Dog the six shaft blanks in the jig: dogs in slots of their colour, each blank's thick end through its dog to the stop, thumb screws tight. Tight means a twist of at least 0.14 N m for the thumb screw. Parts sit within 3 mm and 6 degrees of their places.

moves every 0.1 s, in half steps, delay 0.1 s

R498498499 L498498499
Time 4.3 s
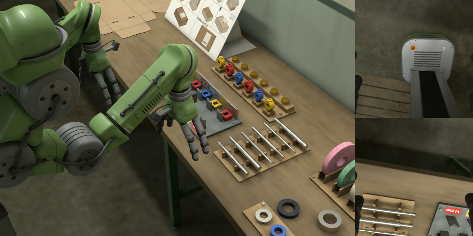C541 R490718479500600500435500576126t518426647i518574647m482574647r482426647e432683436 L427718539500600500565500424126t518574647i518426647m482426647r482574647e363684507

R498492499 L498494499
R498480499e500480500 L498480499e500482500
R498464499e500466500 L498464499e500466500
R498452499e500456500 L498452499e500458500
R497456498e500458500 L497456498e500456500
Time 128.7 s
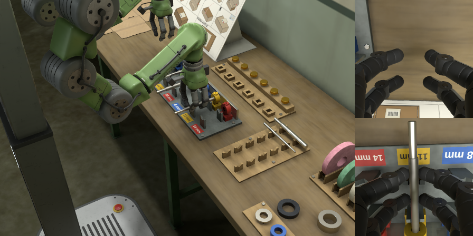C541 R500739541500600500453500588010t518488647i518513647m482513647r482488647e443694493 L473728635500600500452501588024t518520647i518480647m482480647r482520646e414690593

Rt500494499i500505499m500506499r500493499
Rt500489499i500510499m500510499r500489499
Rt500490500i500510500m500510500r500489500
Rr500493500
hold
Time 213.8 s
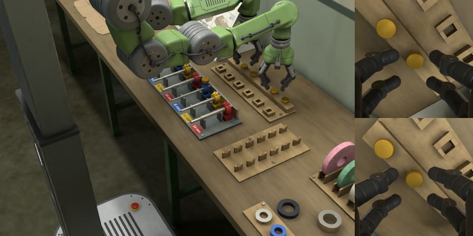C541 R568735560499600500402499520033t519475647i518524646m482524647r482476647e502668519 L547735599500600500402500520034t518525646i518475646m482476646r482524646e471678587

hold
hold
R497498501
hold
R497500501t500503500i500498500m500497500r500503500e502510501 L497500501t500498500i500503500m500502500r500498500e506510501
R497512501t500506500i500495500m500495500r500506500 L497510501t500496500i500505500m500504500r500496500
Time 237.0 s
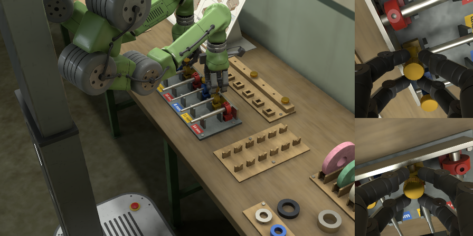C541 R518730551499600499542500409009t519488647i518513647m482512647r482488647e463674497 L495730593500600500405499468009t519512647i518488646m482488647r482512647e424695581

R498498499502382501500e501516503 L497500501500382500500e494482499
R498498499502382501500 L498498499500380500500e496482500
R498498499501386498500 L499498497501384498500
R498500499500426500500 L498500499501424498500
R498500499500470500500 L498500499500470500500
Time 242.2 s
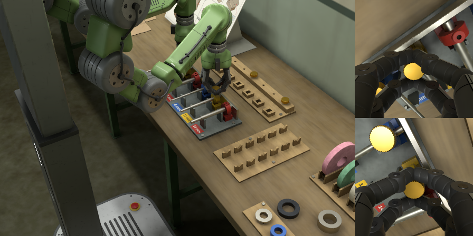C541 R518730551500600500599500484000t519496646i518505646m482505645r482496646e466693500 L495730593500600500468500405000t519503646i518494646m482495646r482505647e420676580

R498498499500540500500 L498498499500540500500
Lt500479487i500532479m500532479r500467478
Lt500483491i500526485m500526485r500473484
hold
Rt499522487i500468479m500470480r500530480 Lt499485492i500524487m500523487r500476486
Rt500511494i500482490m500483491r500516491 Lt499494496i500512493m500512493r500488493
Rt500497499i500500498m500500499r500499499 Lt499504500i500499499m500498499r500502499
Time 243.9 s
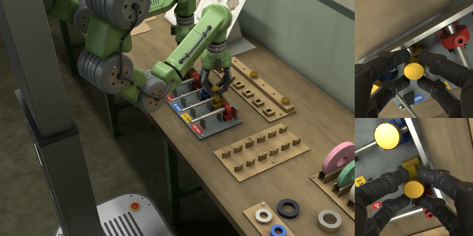C541 R518730551500600499595501532008t518488646i518512647m482511647r482488646e466691500 L495730593500600500516500401008t519512646i518488646m482488647r482512647e420677580

R498498499500382500500 L498500499500382500500
R498498499502382501500 L498498499502380501500
R498500499502382501500 L498498499502380501500
R498500499500382500500 L498498499500380500500
R497500501500382500500 L498500499500380500500
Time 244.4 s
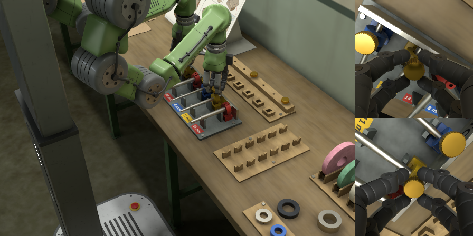C541 R518730551500600500517500598008t518487646i518512647m482511647r482488646e465687499 L495730593500600500595500468008t519512646i518488646m482488647r482512647e421682580

R497498501500382500500 L498500499500380500500
R498498499500382500500 L498498499502382501500
R498498499500382500500e498492499 L498498499502382501500e504512500
R498498499500382500500 L498500499500380500500
R498498499500382500500 L498500499500380500500
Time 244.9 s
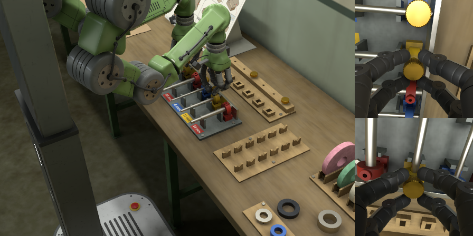C541 R518730551500600500421500562008t518487646i518512647m482511647r482488646e464683498 L495730593500600500572500569008t519512646i518488646m482488647r482512647e421687580

R498500499500382500500 L498498499500380500500
R498500499500382500500 L498498499500382500500
R498498499500382500500 L498500499500382500500
R498500499500382500500e498470496 L498500499500380500500
R498500499500382500500e498480499 L498498499500380500500
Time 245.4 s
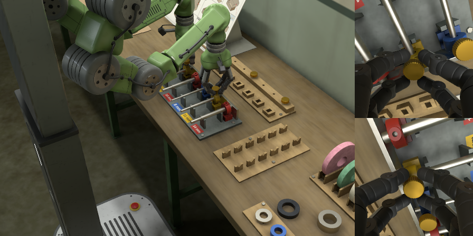C541 R518730551500600499408500460008t518487646i518512647m482511647r482488646e464678497 L495730593500600500472500596008t519512646i518488646m482488647r482512647e423692581

R498498499500382500500 L497498501500382500500
R498498499502382501500 L497500501499382502500
R498498499502382501500 L500498500499380502500
R498500499500382500500 L498500499500380500500
R498498499500380500500e502518501 L498500499502380501500
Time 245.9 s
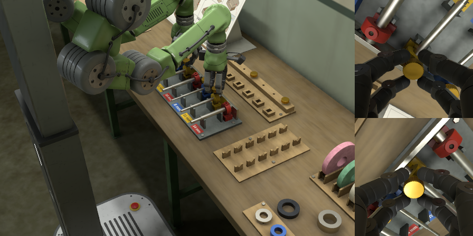C541 R518730551500600500492500400008t518487646i518512647m482511647r482488646e463674497 L495730593500600500402500519008t519512646i518488646m482488647r482512647e424695581

R498498499500382500500 L498498499500382500500
R498500499500382500500 L498498499500382500500
R498500499500382500500 L498498499500382500500
R498500499500382500500e502510501 L498500499500380500500e493478500
R498498499500382500500 L498500499500380500500
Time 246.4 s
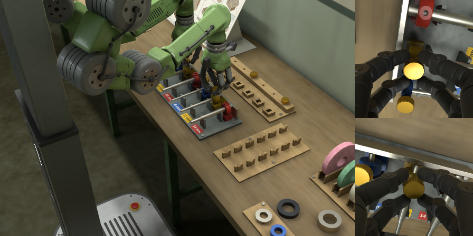C541 R518730551500600499584500445008t518487646i518512647m482511647r482488646e463676497 L495730593499600500436499423008t519512646i518488646m482488647r482512647e424693581

R497498501502408501500 L498498499501406498500
R498500499500454500500 L498500499501452498500
hold
R498498499500498500500
hold
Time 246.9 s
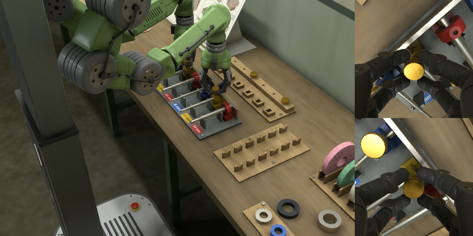C541 R518730551500600500599500485008t518487646i518512647m482511647r482488646e463675497 L495730593500600500475500403008t519512646i518488646m482488647r482512647e424694581

hold
Rt500505500i500495500m500495500r500504500 Lt500496500i500505500m500505500r500495500
L498498499
R498498499t500505500i500495500m500495500r500505500 Lt500496500i500505500m500505500r500495500
Rt500505500i500495500m500495500r500505500 Lt500496500i500505500m500505500r500495500
Rr500505500 Lt500497498i500506497m500506497r500494497
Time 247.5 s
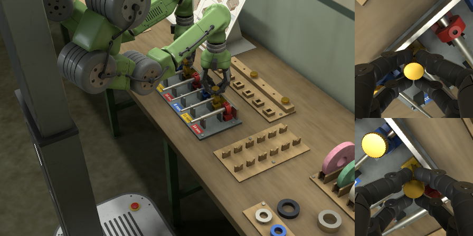C541 R518730551500600500599500485000t518492647i518508647m482508647r482491647e463675497 L495730593500600500474500403001t519508647i518492647m482492647r482508647e424694581

Rt500510495i500486493m500486493r500513494 Lt500486493i500520489m500520489r500480489
Rt500520489i500472483m500472483r500527484 Lt500478487i500532479m500532479r500468479
Rt500527484i500463474m500463474r500536475 Lt500476486i500534477m500534477r500465477
Rt500525484 Lr500466477
Rr500534477
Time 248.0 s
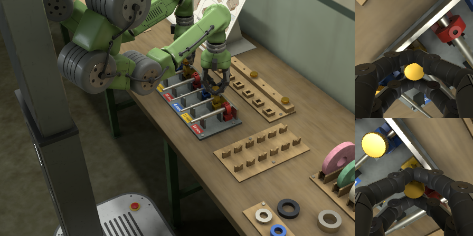C541 R518730551500600500599500485000t518496646i518505646m482505646r482495646e463675497 L495730593500600500474500403000t519504645i518495645m482495645r482505645e424694581

Rt500524485
hold
R498498499500526500500 L498498499500526500500
R498498499500572500500 L498498499500572500500
R498498499500606500500 L498498499500606500500
R498498499500616500500 L498498499500618500500
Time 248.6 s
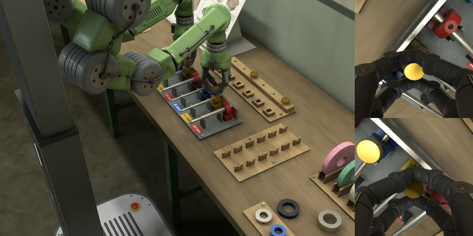C541 R518730551499600500588500453000t519496646i518505646m482505646r482495646e463677497 L495730593500600500444500417000t519504645i518495645m482496645r482505645e423693581

R498498499498618499500 L498498499500620500500
R497498498498618499500 L498498499500620500500
R497498498501618498500 L498498499500620500500
R498498499501618498500 L497498501500620500500
R498498499500620500500 L497498501500620500500
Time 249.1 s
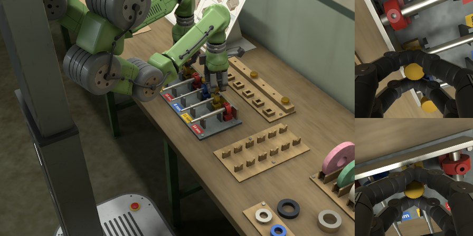C541 R518730551500600500501500400000t519496646i518505646m482505646r482495646e464683498 L495730593499600500401499511000t519504645i518495645m482496645r482505645e422688580

R498498499500620500500 L498498499498618499500
R498498499500618500500 L498498499498618499500
R498498499498618499500 L497498501500620500500
R498498499498618499500 L497498501500620500500
R498498499500618500500 L498498499500620500500
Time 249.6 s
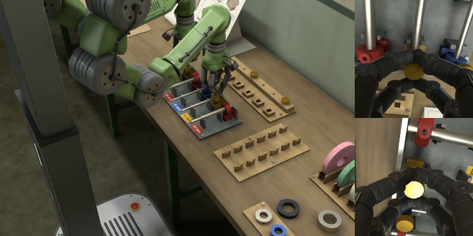C541 R518730551500600500412500452000t519496646i518505646m482505646r482495646e465688499 L495730593499600500464500593000t519504645i518495645m482496645r482505645e421684580

R498498499500618500500 L498498499501620498500
R498498499500618500500 L497498498499620497500
R498498499500618500500 L497498498500620500500
R498498499500618500500 L498498499500618500500
R498500499500620500500 L498498499500620500500
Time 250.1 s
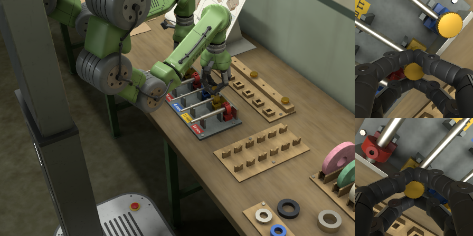C541 R518730551500600500416500554000t519496646i518505646m482505646r482495646e466693500 L495730593499600500566500575000t519504645i518495645m482496645r482505645e420679580

R498498499500620500500 L498498499500620500500
R498498499500618500500 L498498499500620500500e498492499
R498498499500618500500 L498498499498620499500
R498498499500618500500 L497498501498620499500e500500500
R498498499500618500500 L497498501501620498500
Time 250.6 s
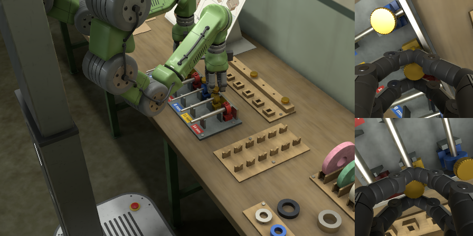C541 R518730551500600500508500600000t519496646i518505646m482505646r482495646e467696500 L495730593499600499597501477000t519504645i518495645m482496645r482505645e420677580

R498500499500618500500 L498498499501620498500e500502500
R498498499500618500500 L498498499500618500500e502504501
R498498499500618500500 L498498499500620500500
R498498499500618500500e500496500 L498498499500620500500e500498500
R498498499500612500500 L498498499498614499500
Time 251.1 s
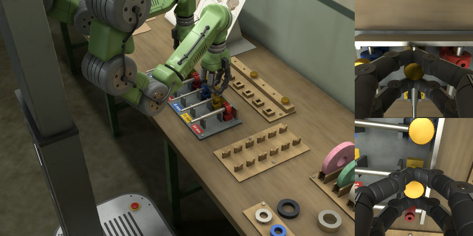C541 R518730551500600500591500541000t519496646i518505646m482505646r482495646e467695500 L495730593500600500525500403000t519504645i518495645m482496645r482505645e420676580

R497498498500602500500 L498498499498604499500
R498498499500590500500t500522487i500467479m500468479r500531480 L498498499500592500500e498474499
R498498499500558500500t500518490i500473484m500473484r500525485e497490498 L497498498500558500500e500482500
R498500499501524498500t500519489i500471482m500471482r500526483 L497500498500522500500
Ri500472483m500472483r500526484 L499500497
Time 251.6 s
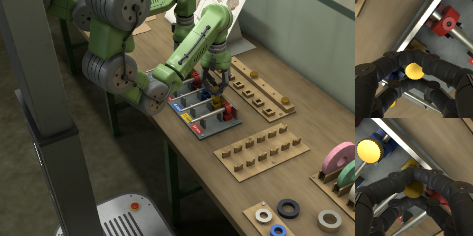C541 R518730551499600500595501468000t519495646i518505646m482505646r482495646e466694500 L495730593500600500452500412000t519504645i518494646m482496645r482505645e419673580

Rt499521488i500469480m500468480r500529482
Rt499522487i500468479m500467479r500530481 Lr500467478
Rt500514491i500477485m500476485r500521486 Lt499486491i500525485m500523485r500476485
Rt500497498i500498496m500498496r500501497 Lt499504498i500503496m500502496r500497496
Rt500484500i500516500m500515500r500484501 Lt499517502i500485501m500484501r500515501
Rt500483501i500519501m500518500r500482501 Lt499518502i500482501m500481502r500518501
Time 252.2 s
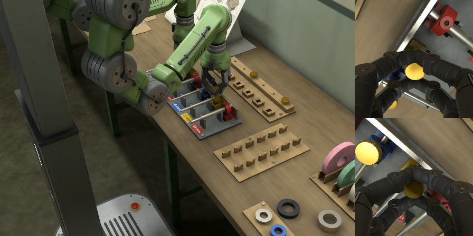C541 R518731551500600500595500468000t519493645i518505645m482506645r482494645e466695500 L495730593499600500452500412000t519507644i518494645m482494644r482506645e419673580

Ri500519502m500517502r500484502 Lt500516502r500517502
Ri500510501 Lt500507501i500491501r500510501
R498498499i500503500m500503500 Lt500502500m500497500r500504500
R498498499500498500500m500501500 Lr500501500
R498498499500482500500 L499500502500482500500t500499500
